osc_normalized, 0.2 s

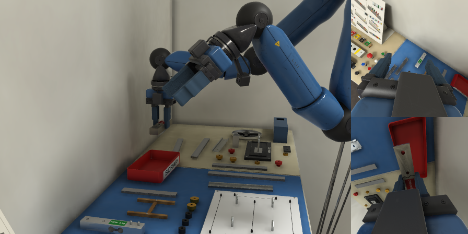R 648 -125 162, 0 -1 -100, 100 -7 0, 29. L 480 411 360, 68 33 -66, 43 -90 0, 94. Base. Camera 293 1253 497, 21 -95 -21, -98 -22 0

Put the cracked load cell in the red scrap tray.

[-0.003, -0.004, -0.093, 0.000, 0.000, 0.000, 1.00, -0.001, -0.001, -0.088, 0.000, 0.000, 0.000, -1.00, 0.000, 0.000, 0.000]
